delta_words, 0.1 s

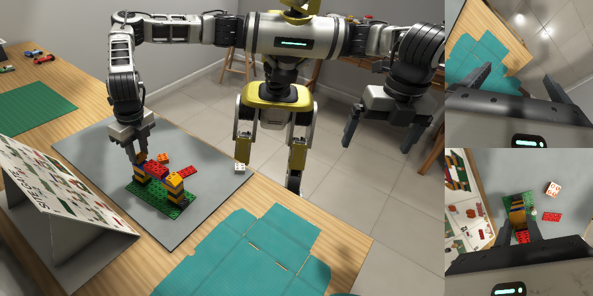R -210 530 569, 0 100 0, 55 0 83, 30. L 334 375 453, 0 100 0, 99 0 -13, 110. Base. Camera 661, 2 66 75, 100 -3 0

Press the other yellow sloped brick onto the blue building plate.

R away 1 close 30 B500500500
